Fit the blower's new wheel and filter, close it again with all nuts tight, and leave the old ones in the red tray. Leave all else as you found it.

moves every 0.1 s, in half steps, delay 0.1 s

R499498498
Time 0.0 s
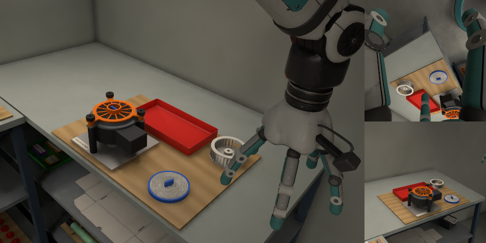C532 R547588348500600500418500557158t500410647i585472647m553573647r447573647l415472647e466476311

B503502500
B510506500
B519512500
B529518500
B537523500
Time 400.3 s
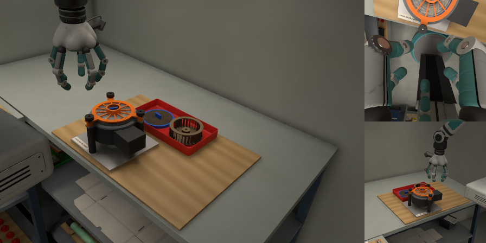C532 R439592438500600500516500401070t500457646i541487647m525535647r475535647l459487647e423460365

done
